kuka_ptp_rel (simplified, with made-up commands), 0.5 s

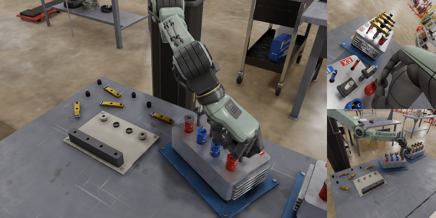R joints -39 52 43 28 -70 -50, 609 553 167, 0 0 -100, 9 100 0, 11, tips 23 35 128, 24 77 131, 8 54 76, -14 51 68. Torso joints 758. Base. Camera 1146 661 703, -69 -40 -61, -50 87 -1

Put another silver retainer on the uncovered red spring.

PTP_REL {A1 -0.25, A2 -1.09, A3 1.19, A4 -0.58, A5 1.29, A6 -0.67}
GRIP(0.0)
